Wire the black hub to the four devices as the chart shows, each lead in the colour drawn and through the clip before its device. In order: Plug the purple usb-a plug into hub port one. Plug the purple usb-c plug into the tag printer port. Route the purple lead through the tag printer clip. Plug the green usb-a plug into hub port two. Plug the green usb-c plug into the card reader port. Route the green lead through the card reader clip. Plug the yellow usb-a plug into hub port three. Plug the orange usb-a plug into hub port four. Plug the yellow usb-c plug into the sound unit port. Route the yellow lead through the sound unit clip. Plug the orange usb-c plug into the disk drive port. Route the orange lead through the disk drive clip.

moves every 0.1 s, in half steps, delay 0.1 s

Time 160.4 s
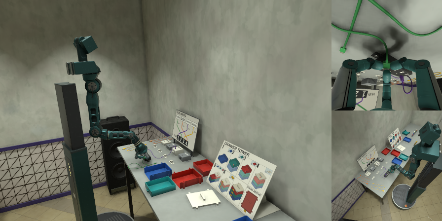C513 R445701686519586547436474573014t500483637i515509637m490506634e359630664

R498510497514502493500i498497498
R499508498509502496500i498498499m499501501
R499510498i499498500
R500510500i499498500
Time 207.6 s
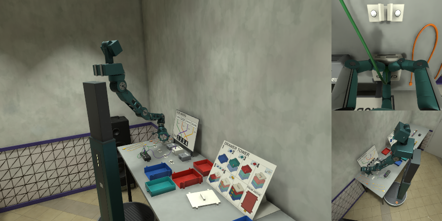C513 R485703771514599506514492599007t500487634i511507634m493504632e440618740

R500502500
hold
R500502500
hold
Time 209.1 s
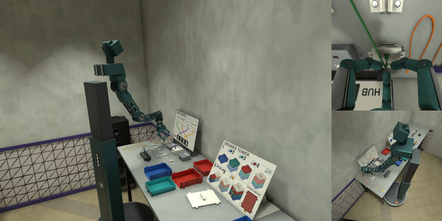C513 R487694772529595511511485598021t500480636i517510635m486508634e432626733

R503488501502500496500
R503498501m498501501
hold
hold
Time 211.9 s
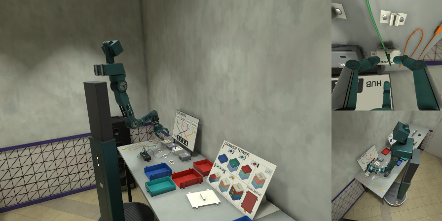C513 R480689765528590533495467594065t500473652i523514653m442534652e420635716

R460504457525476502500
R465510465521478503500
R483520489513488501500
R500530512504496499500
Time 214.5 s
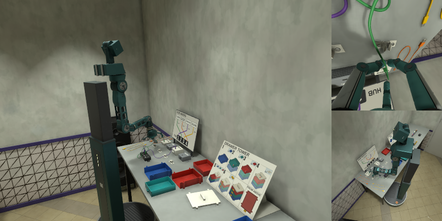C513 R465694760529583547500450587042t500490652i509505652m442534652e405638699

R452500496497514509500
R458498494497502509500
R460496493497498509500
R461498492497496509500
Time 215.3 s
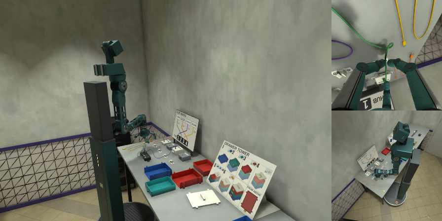C513 R448693757521589540515457589042t500490652i509505652m442534652e402638695

hold
hold
hold
R498506497498496508500
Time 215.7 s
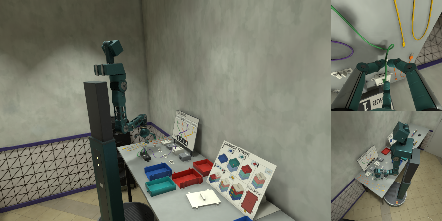C513 R447693757519590539515458589042t500490652i509505652m442534652e402638695

R497514495497492514500
R502516496497492514500
R504516499498494511500
R506516501497498509500
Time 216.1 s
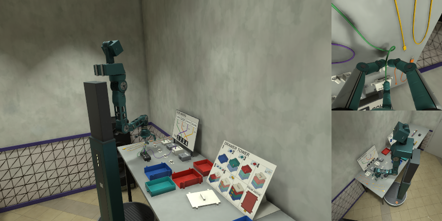C513 R447695756510592539514460591042t500490652i509505652m442534652e404638697

R506518501495500508500
R508520502494498509500
R508520502494498509500
R510518505494498509500
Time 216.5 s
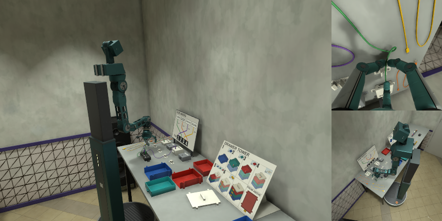C513 R448699756503593536515464592042t500489652i509505652m442534652e407638701

R512518504494500509500
R516514506495500508500
R518510505497498507500
R518510505497496507500
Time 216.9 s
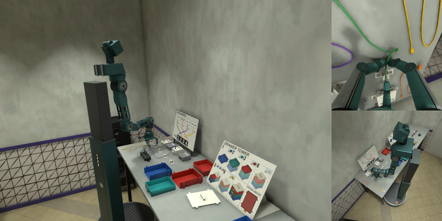C513 R451703757497595532517469594043t500490652i509505652m442534652e411637706

R515510505
R509508503498500504500
R507506503498500504500t500498501
R507504510498506504500t500495503
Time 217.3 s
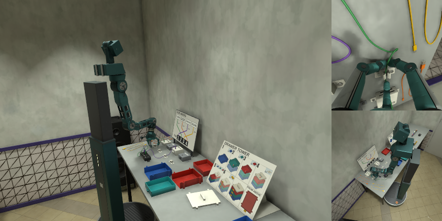C513 R453705758493595530516471594041t500492651i509505652m441534652e415636710

R505502518499512503500t500493504
R499504524502520503500t500491505
R494506528504524502500t500490504
R492506524504524502500t500490504
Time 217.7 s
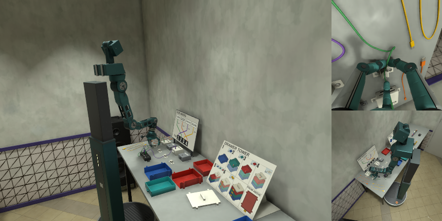C513 R454704761493595531525472593042t500491652i509505652m442534652e418636712

R493506519504522502500
R494508516502520503500t500493503
R494508516502516503500t500495502
R495508510504510502500t500497501
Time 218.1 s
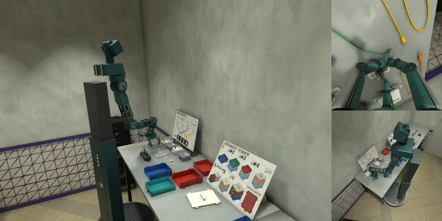C513 R454704765497594533538470587043t500488653i509505652m442534652e418636713

Rt500499501
Rt500500501
Rt500501500
Rt500489500i511506500
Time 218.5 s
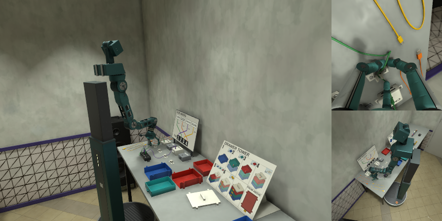C513 R453704766498594535544470584042t500490652i509505652m442534652e418636713

R499504503t500487497i510506499
Rt500487496i511506499
Rt500487495i514508500
Rt500484497i514508501
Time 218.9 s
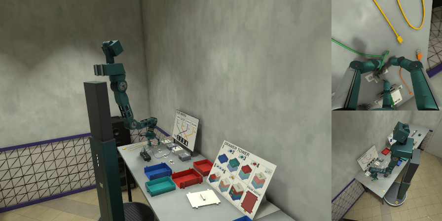C513 R453705766498594535544469584054t500482648i518510651m442534652e418636713

Rt500476501
Rt500465504
Rt500469506
Rt500481507
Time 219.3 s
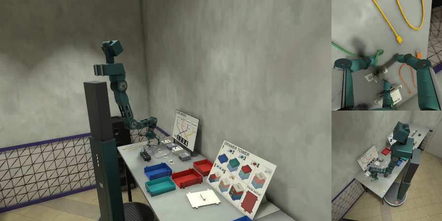C513 R453704767498594535544469584076t500465645i531518652m441534652e418636713

Rt500487506
hold
hold
Rt500485504
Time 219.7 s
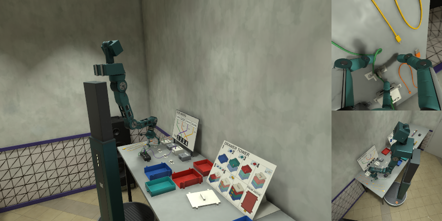C513 R453703767498594534544470585078t500462649i532518652m442534652e418635714

R498514497500498500500
R500514488499488498500
R503514479499480496500
R508512471498476494500
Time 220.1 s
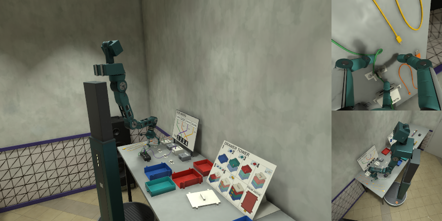C513 R453703766496594533541471587077t500463649i532518652m442534652e418635714

R508510471497476492500
R506506477499480491500
R505500482502486489500
R502486489506494484500
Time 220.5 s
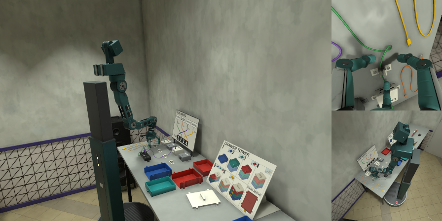C513 R454703761495595531525471592079t500461650i532518652m442534652e417636712

R502470492510498479500t500488502
R522446490512502471500t500492501
R542432487511504466500t500496501
R543444496511506469500
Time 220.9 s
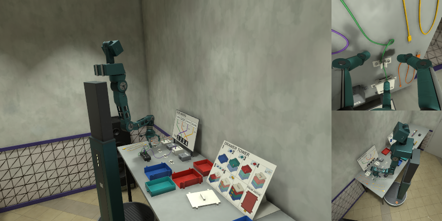C513 R457696759509593536518463591088t500447653i532518652m442534652e411637706

R533468510510508475500
R518488510
R507496503502502496500
hold
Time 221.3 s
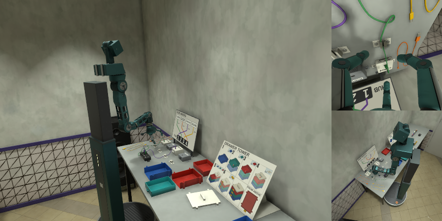C513 R465688760527587541514454588090t500444654i532518652m442534652e408638703

hold
R500500500
hold
hold
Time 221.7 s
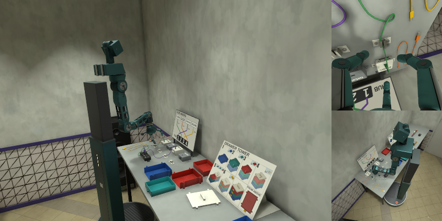C513 R465687760527587541514454588090t500444654i532518652m442534652e408638703

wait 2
R500490500e500490500
R500476500e500476500
R500466500e500466500
R500468500e499466498
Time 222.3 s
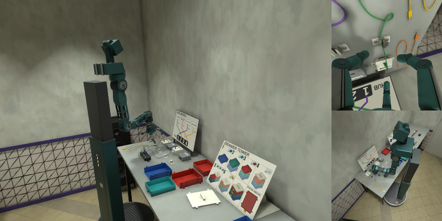C513 R465685760527587541514454588090t500444654i532518652m442534652e408635703

R500480500e499478498
hold
hold
hold
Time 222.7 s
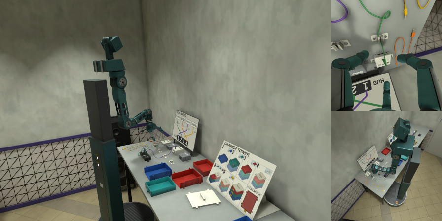C513 R465680760527587541514454588090t500444654i532518652m442534652e408630703

hold
B499500500
B492500498
B479500495
R496498498 B464500491
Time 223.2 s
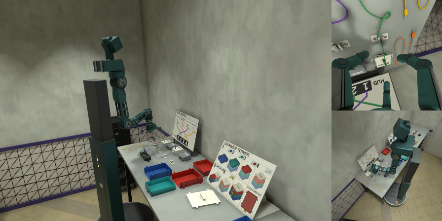C513 R465680760527587541514454588090t500444654i532518652m442534652e407631702

B452501488
B444501486
B440501487
B440501488
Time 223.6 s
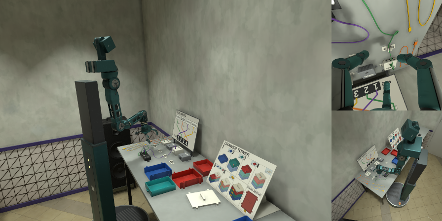C513 R452680744528587540518454587090t500444654i532518652m442534652e393631689

B444501488
B451500489
B461500491
B473500493
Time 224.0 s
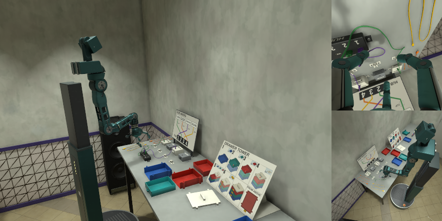C513 R435680726530587540520454586090t500444654i532518652m442534652e375631673

B487500496
hold
hold
hold
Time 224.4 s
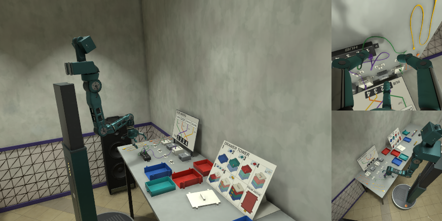C513 R430680720531587539522453586090t500444654i532518652m442534652e369631668

hold
hold
hold
hold
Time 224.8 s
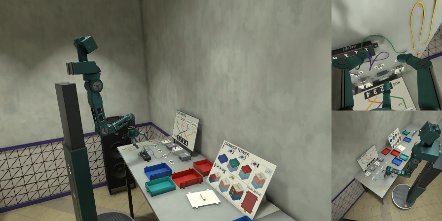C513 R431680721530587539522454586090t500444654i532518652m442534652e369631668

hold
R496500517501516497500t500499499i505503498m502499500
R489498531502532496500t500505499i500500491m507496501
R486494545507540496500t500510499i495497484m511494500
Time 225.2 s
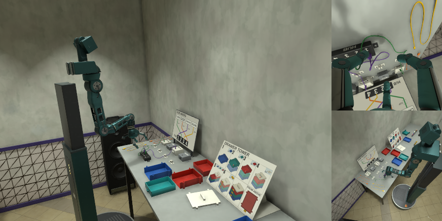C513 R430680722533587538525453585090t500444654i532519652m442534652e369631669

R490492554511544495500t500511499i493496487m511494500
R489496560512550497500t500512494i492495493m510494500
R485500558514552503500t500512489i492495498m511494500
R476502551513556508500t500512486i495497500m510494497
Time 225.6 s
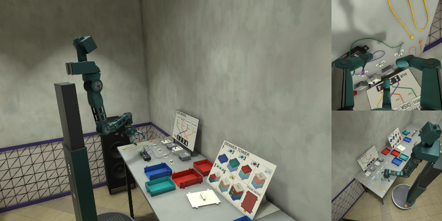C513 R428679733547583530549447569069t500456651i526515637m453527652e372630674

R469506544510560512500t500511489i496498499m510494492
R461508535506562517500t500508494m510494487
R458508527501562521500m511494487
R457508518495560522500t500503499m510494491
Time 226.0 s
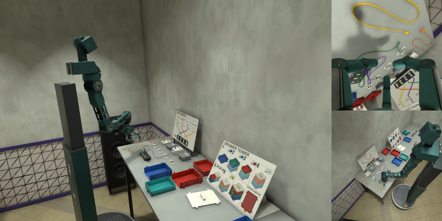C513 R422680742550585514577449537044t500471637i520512636m467519645e375628683

R454506511492558524500t500502500m509495496
R452502503489558524500t500503500
R451500498485556521500t500504500m504497500
R451498498486558519500t500503498i492496496m510494496
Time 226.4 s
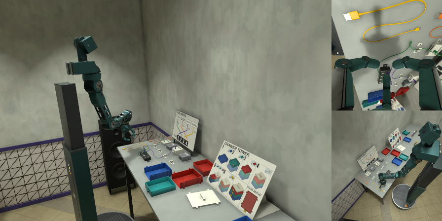C513 R411682744536593490593464501033t500474636i520512636m478513636e378626691

R452496503488562518500t500502500i500500501m501499500
R458498516494564516500t500504498i495497497m505497497
R463504524500566512500t500500501i504502502m497502502
R467510526503562508500
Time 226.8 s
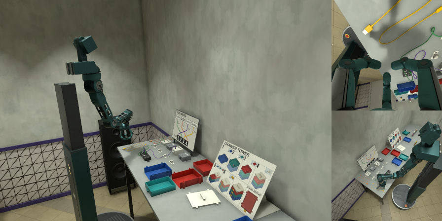C513 R400681745514594470589475461025t500478635i517510635m483510635e380624696

R469514525504560507500
R470520524506560506500
R472526523506564506500
R476534518506564506500
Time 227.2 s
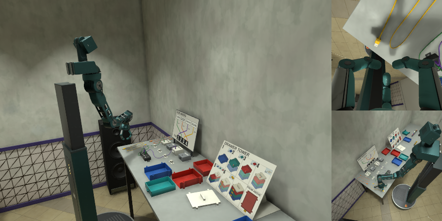C513 R393684751495595471563480425028t500477636i520511636m481511637e379624695

R483540514508560505500
R488542508507544503500
R493540504506526501500
R497530502
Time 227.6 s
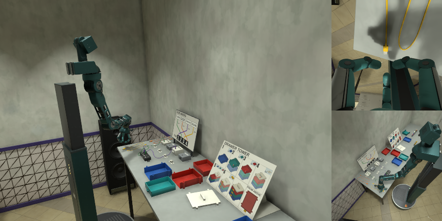C513 R388693754480596480527485405029t500477636i520511636m481511637e377626690

R498516501
R498506501500500500500
R500502500
hold
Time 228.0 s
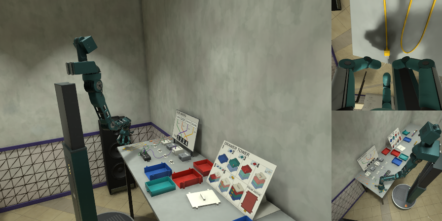C513 R388697755479596482522486403029t500477636i520511636m481511637e377627689

hold
hold
R499514498500498500500
R498528497
R498534497499498498500
